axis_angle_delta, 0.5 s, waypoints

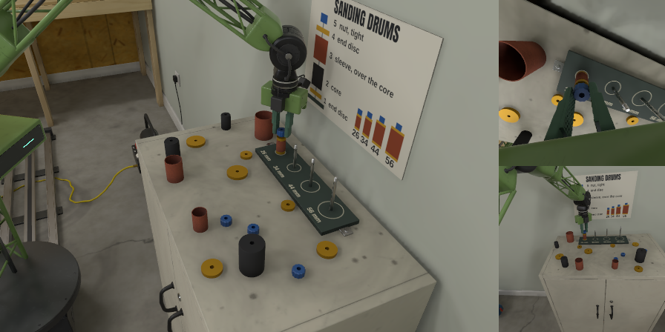R 973 167 69, 0 0 -100, 95 -33 0, 25. Base. Camera 1069 -783 656, -15 79 -59, 98 20 1

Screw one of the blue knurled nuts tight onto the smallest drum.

position: 0.0 0.1 0.0; rotation: 0.00 0.00 1.00 26.6; gripper: 4.0
base: 0.0 0.0 0.0
